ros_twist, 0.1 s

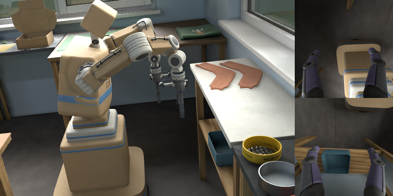R 463 -249 246, 0 0 -100, 0 100 0, 126, tips 0 -74 146, 0 74 147. L 379 154 147, 0 0 -100, 0 -100 0, 126, tips 0 75 146, 0 -74 147. Base. Camera 324 -1667 922, 0 92 -40, 99 -4 -10

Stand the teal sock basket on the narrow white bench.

right_twist: {linear: {x: 0.025, y: -0.012, z: -0.032}, angular: {x: 0.14, y: -0.09, z: -0.43}}
right_gripper: {position: 0.121}
right_thumb: {thumb_x: 0.000, thumb_y: 0.080, thumb_z: 0.000}
right_index: {index_x: 0.000, index_y: -0.080, index_z: 0.000}
left_twist: {linear: {x: -0.003, y: 0.003, z: 0.001}, angular: {x: 0.00, y: 0.00, z: 0.00}}
left_gripper: {position: 0.126}
left_thumb: {thumb_x: 0.000, thumb_y: 0.000, thumb_z: 0.000}
left_index: {index_x: 0.000, index_y: 0.000, index_z: 0.000}
cmd_vel: {linear: {x: 0.000, y: 0.000}, angular: {z: 0.00}}
